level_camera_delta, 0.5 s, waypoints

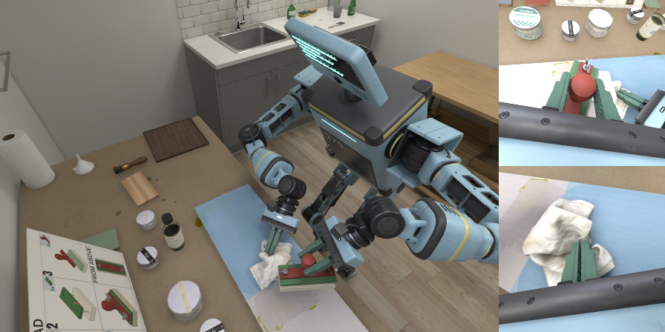R 31 807 484, -37 62 -69, -88 1 48, 2. L 111 644 347, -74 65 -14, -19 -1 98, 34. Base. Camera 845, -3 68 74, 100 4 0

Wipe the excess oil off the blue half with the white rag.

R475504470499501501499 L500500499500500500466 B500500500
